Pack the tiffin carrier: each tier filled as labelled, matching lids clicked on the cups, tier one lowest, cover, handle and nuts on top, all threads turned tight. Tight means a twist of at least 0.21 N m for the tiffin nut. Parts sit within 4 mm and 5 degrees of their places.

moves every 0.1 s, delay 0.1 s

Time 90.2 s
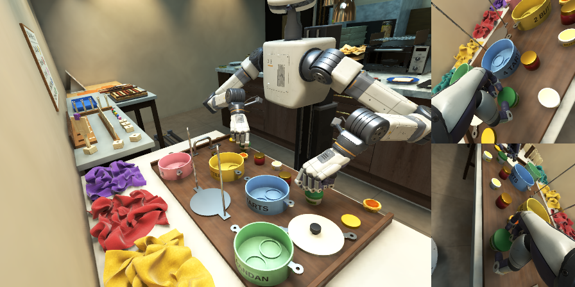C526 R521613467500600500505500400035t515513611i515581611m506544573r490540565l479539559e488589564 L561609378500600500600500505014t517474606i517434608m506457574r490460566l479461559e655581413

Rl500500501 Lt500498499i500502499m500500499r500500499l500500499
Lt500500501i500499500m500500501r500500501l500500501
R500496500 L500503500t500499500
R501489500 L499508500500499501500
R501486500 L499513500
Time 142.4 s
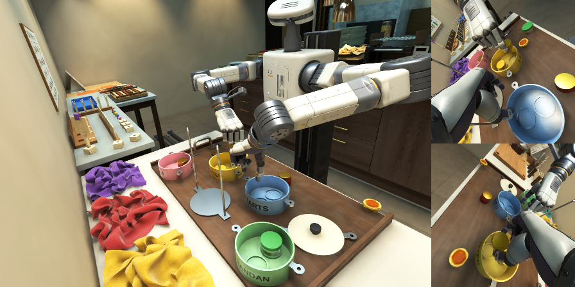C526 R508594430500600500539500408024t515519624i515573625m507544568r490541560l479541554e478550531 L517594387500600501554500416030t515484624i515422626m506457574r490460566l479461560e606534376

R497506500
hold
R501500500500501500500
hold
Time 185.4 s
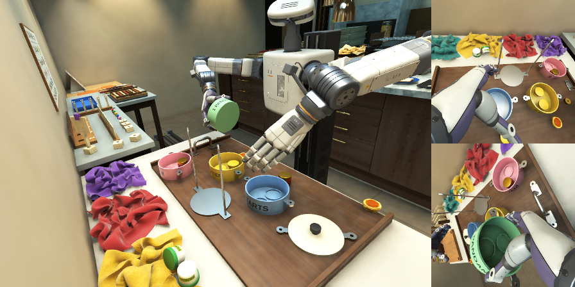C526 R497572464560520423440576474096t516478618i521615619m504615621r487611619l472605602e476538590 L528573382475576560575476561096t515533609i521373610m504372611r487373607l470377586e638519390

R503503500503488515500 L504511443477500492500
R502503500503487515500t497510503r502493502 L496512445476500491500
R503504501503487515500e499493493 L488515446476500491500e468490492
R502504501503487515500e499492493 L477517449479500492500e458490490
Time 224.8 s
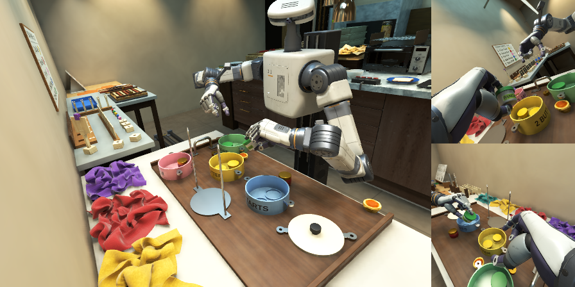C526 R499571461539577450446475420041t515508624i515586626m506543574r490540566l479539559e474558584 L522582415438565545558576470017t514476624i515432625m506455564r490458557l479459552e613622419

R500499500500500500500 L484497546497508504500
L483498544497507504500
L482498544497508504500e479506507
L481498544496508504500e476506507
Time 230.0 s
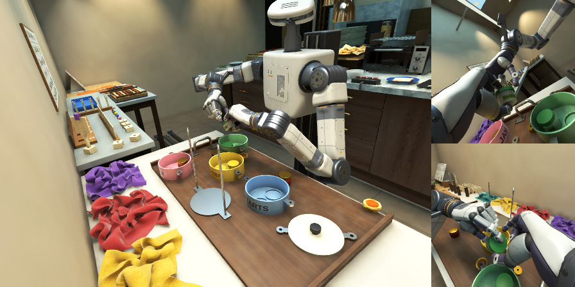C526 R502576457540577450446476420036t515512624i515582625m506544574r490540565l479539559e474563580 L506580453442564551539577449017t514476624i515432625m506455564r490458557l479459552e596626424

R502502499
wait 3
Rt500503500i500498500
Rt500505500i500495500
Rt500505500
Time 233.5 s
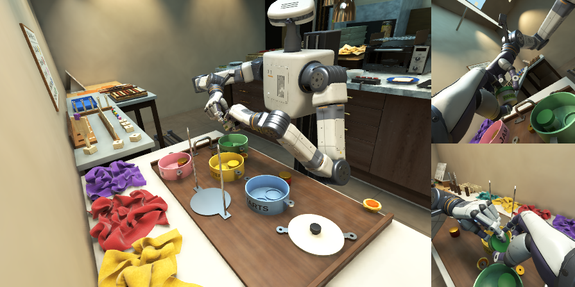C526 R503578456540577450445476420029t515516624i515577626m506544565r490542558l479541553e473563579 L506580453442564551539577449017t514476624i515432625m506455564r490458557l479459552e596626424

hold
hold
hold
hold
hold
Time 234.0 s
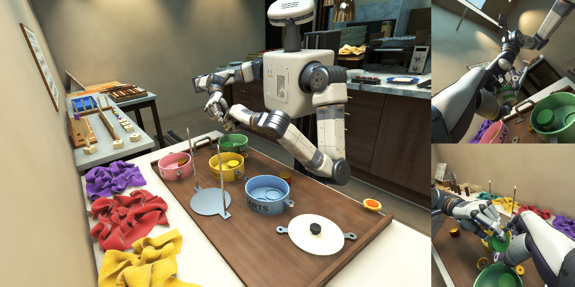C526 R503578456540577450445476420029t515516624i515576626m506544565r490542558l479541553e473563579 L506580453442564551539577449018t514476624i515432625m506455564r490458557l479459552e596626424

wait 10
Lt500495499i501505499
Lt500499500i500501500
Lt500501500i500499500
Lt500503500i500496500
Lt500505500i500493500m500500501
Lt500506500m500501505r500500502l500500503
Lt500503500m500500506r500503504l500501503
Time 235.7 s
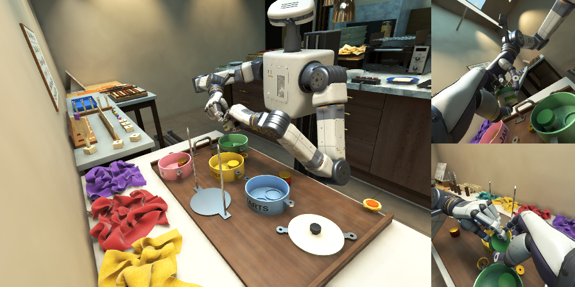C526 R503578456540577450445476420029t515516624i515576625m506544565r490542558l479541553e473563579 L506580453442564551539577449024t514480624i515427626m506455564r490458557l479459552e596626424

Li500499500m500500506r500502506
L501498499t501499500m500500505r500500504l500500502
L506493495m500501504r500499503l500500502
L511487489r500500502
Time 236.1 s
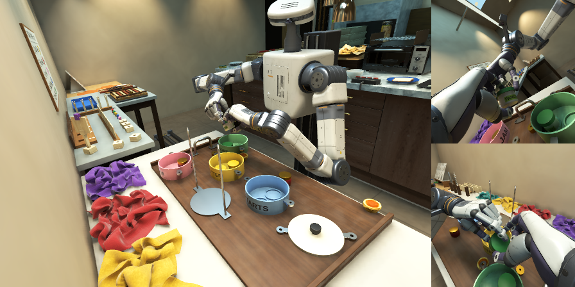C526 R503578457540577450445476420029t515516624i515576625m506544565r490542558l479541553e473563579 L506580453442564551539577449027t515482624i515424626m506456572r490460563l478460556e596626424

L515484483r500500502l500500502
L515484480499498498500m500500501
L510488483497493492500r500500501l501501502
R500500501500499501500 L505492486495488486500l501501502
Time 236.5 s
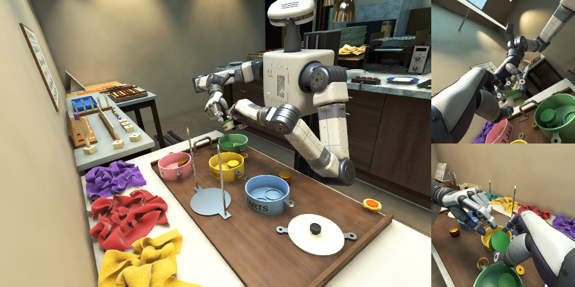C526 R503578456540577450445476420029t515516624i515576625m506544565r490542558l479541553e473563579 L512574446443565550542575449026t515481624i515424626m506457574r490459565l478460558e598624419

R502502503502495504500 L501495488494484482500l500501501e500478468
R504504506504490508500 L500496486493483481500l500500501e496474466
R506507509506486511500 L499497484493482480500
R507509512508483513500 L499498483493483480500
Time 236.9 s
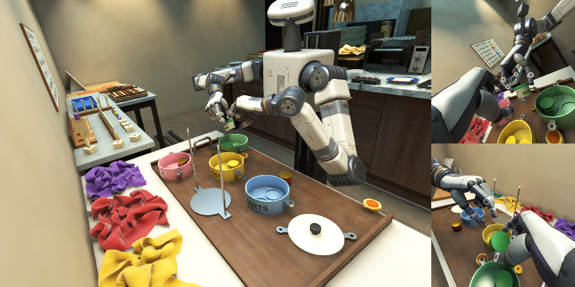C526 R504579458538581456454475415029t515516624i515576625m506544565r490542558l479541553e473560579 L513572441452581533568558456026t515481624i515424626m506457574r490460566l478461560e598615407

R508510513509481515500 L499498484493483480500
R509510512509481515500 L499498483493482480500
R510511511508481515500 L498498483493482480500
R511512512508481515500 L498498483493482481500e476463478
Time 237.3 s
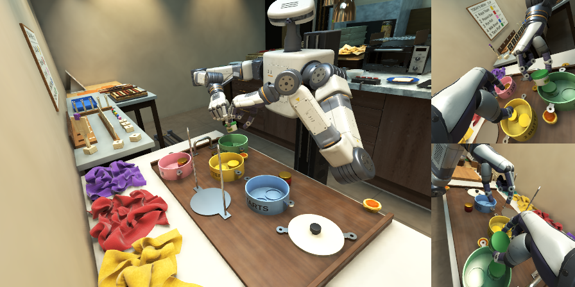C526 R507584464530592474482479404029t515516624i515576625m506544565r490542558l479541553e472553579 L513572433470594515590533471026t515481624i515424626m506457574r490460566l479461560e594601393

R513514512509480515500 L498498483492483481500e475460480
R514516512509481515500 L498498484493484482500e482457481
R514518512509481515500 L499499487494487485500e490459483
R514517511508482515500 L500499491496491489500e495469488
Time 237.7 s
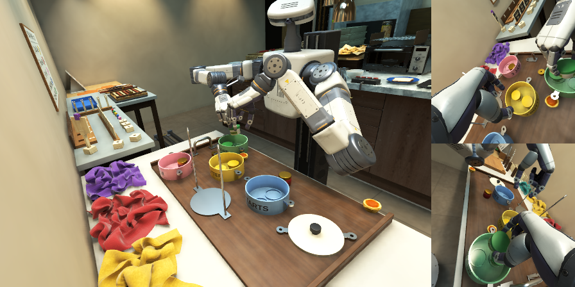C526 R511590469515598490511489401029t515516624i515576625m506544565r490542558l479541553e472549576 L513572426493600503599507491026t515481624i515424626m506457574r490460566l479461560e586585384

R512515509507485512500 L500500496498495495500e498484494
R510511506505489509500
R505506503503493505500 L500500500500500500500
R502502501 L500500500
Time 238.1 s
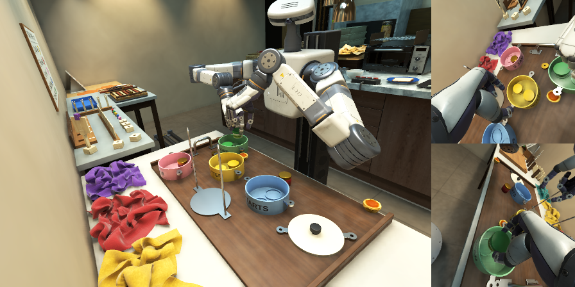C526 R515595473500600500530500405029t515516624i515576625m506544565r490542558l479541553e471547571 L514572424500600500600500497026t515481624i515424626m506457574r490460566l479461560e585577381

hold
hold
hold
R500501500
R500510500501501500500
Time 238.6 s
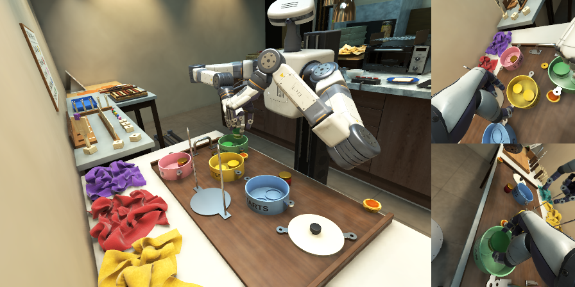C526 R515596473499600500531500405029t515516624i515576625m506544565r490542558l479541553e471547570 L514572424500600500600500497026t515481624i515424626m506457574r490460566l479461560e585577381

R500521499
R501528499
R500528500
R500523500
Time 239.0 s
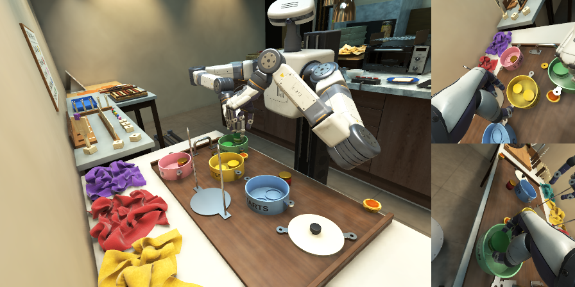C526 R515602473499600501531501405029t515516624i515576625m506544565r490542558l479541553e471550569 L514572424500600500600500497026t515481624i515424626m506457574r490460566l479461560e585577381

R500516500500500500500
R500508500
hold
hold
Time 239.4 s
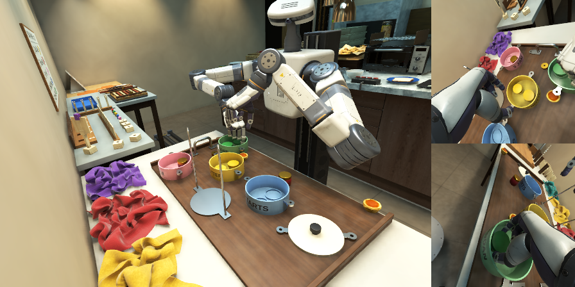C526 R515609473500600501531501405029t515516624i515576625m506544565r490542558l479541553e471555569 L514572424500600500600500497026t515481624i515424626m506457574r490460566l479461560e585577381

Rt500504500i500496500
Rt499500500i500500501
Rt500498500i500502500
Rt500497500i500503500
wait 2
Ri500502500m500499504r500500503l500499502
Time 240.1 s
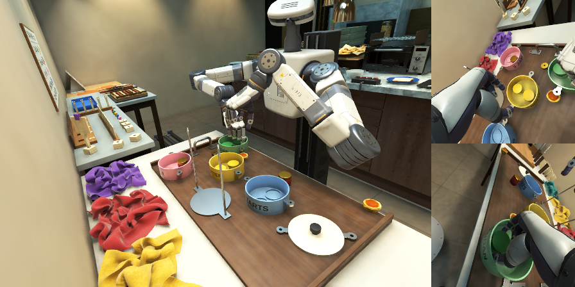C526 R515609473499600501531501405034t514513624i515579626m506544565r490542558l479541553e471555569 L514572424500600500600500497026t515481624i515424626m506457574r490460566l479461560e585577381

Rm500500506r500500504l501498503
R500494500t501500500m500499507r500499503l500498505
R500483500m500500505r500500502
R498476510m500500503r500500502l500500503e500482512
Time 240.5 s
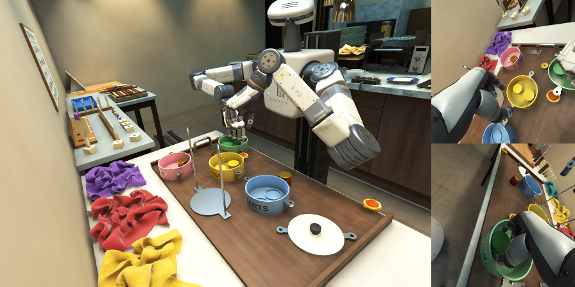C526 R515608473500600501531501405035t515512624i515581626m506544571r490541561l478539556e471555569 L514572424500600500600500497026t515481624i515424626m506457574r490460566l479461560e585577381

R494477527m500500502r500500502
R489483543r500500502l501500502
R487488552r500500502
R487492555r500500502
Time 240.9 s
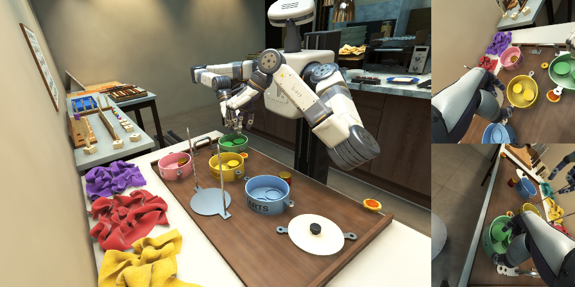C526 R512600484499600501531501405034t515513624i515581626m506543574r490541564l479539559e472549580 L514572424500600500600500497026t515481624i515424626m506457574r490460566l479461560e584577381

R487494556e528498565
R487494556r500499501e532498564
R486494556e538498562
R486494556e543499558
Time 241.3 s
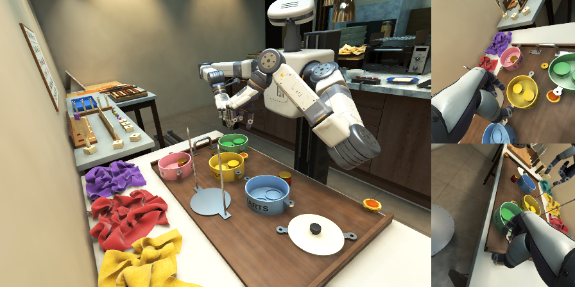C526 R506597506499600501531501405034t515513624i515581626m506543574r490540565l479539560e482548605 L514572424500600500600500497026t515481624i515424626m506457574r490460566l479461560e585577381

R486494554
R488494548
R491496537
R495498522
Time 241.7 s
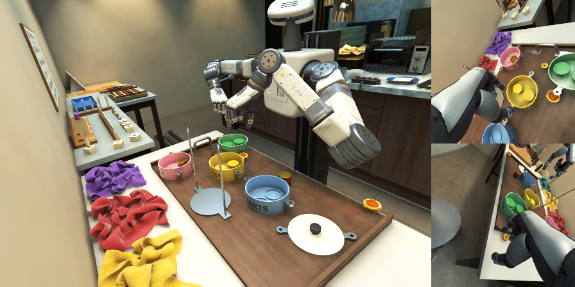C526 R501595526499600501530501405034t515513624i515581626m506543574r490540566l479539560e499548627 L514572424500600500600500497026t515481624i515424626m506457574r490460566l479461560e585577381

R497499510
hold
hold
hold
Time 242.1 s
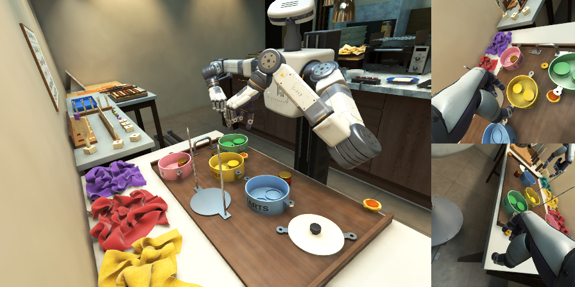C526 R500594530499600501531501405034t515513624i515581626m506543574r490540566l479539560e505548632 L514572424500600500600500497026t515481624i515424626m506457574r490460566l479461560e585577381

hold
Lt500507501i500491499m500499504r500500501
Lt499524500i501473496m498488524r499499515l500501504
Lt498541493i504459489m497454540r496477541l499494529
Lt500545484i506456483m498423531r495435546l495460545
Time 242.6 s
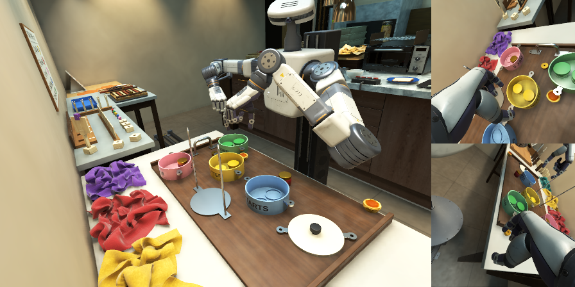C526 R500594530499600501531501405034t515513624i515581626m506543574r490540566l479539560e504548631 L514572424500600500600500497050t515495625i515408624m506452588r490460574l479461562e585577381

Lt500534482i505470485m499424510r495418526l489423526
Lt499517488r499436503l490424500
Lt501506494r503470492l495452482
Lt501502497r503485492l500482485
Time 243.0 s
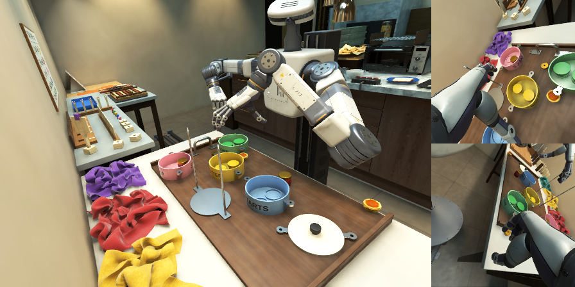C526 R500594530499600501531501405034t515513624i515581626m506543574r490540566l479539560e504548631 L514572424500600500600500497096t514535608i521371608m504372610r485380611l469387595e585577381

L500500501t501497503i500505505m500505505r501497500l503497497
L499505510500497500500t500496504m500505505e496497499
L498511521500494500500e493494498
L497518535500491500500t500497501i500503501m500501500e484491500
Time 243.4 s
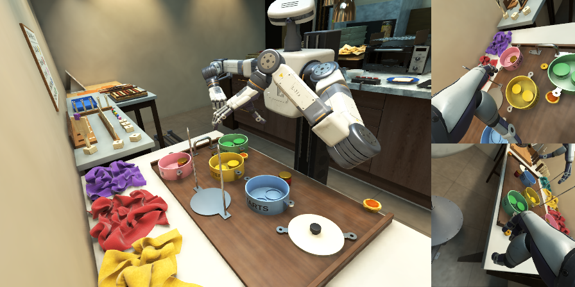C526 R500594530499600501531501405034t515513624i515581626m506543574r490540566l479539560e504548631 L513573427500600500600500499096t515533610i521375612m504374613r487374609l471379588e584576381

L496523545500488500500t500499500m500501500e471492505
L496526551500487500500e460491510
L496527552500486500500t500501500e453488513
L495527552501486500500e448484519
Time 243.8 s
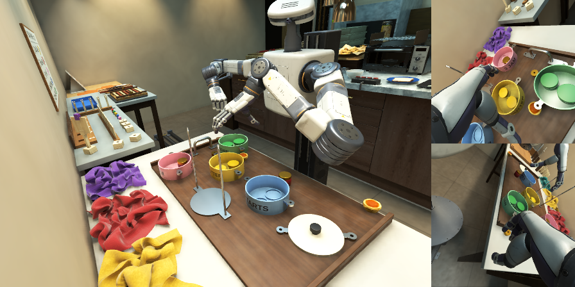C526 R500594530499600501531501405034t515513624i515581626m506543574r490540566l479539560e504548631 L511582444500600500599500515096t515531611i521377612m504375613r487375610l471380589e574573382

L496527551501486500500e445483524
L496528550500486500500t500499501e443482530
L496528546500486500500e446482536
L497526534500490500500e462485528
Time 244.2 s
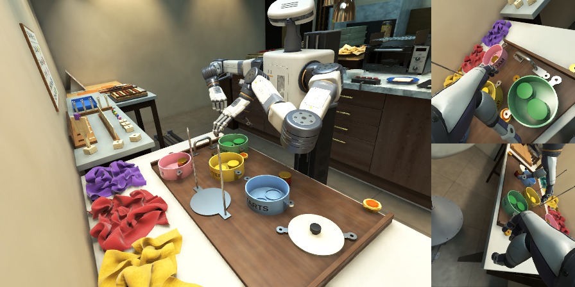C526 R500594530499600501531502405034t515513624i515581626m506543574r490540566l479539560e504549631 L509593463500600500594500533096t515531611i521377612m504376613r487375610l471380589e553567391

L499523521e480490515
L500514508e493493506
hold
hold
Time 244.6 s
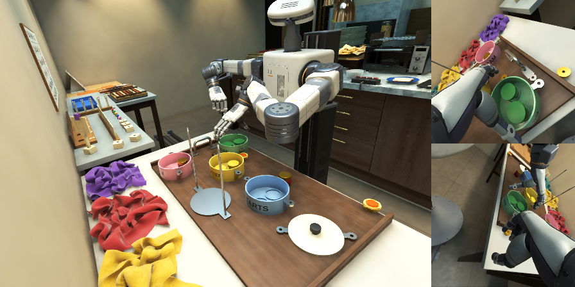C526 R500594530499600501531501405034t515513624i515581626m506543574r490540566l479539560e504549631 L508600471500600500592500539096t515531612i521377612m504376613r487375610l471380589e542562399

hold
L500508501e500497500
L501516501e500493498
L501520501e500491497
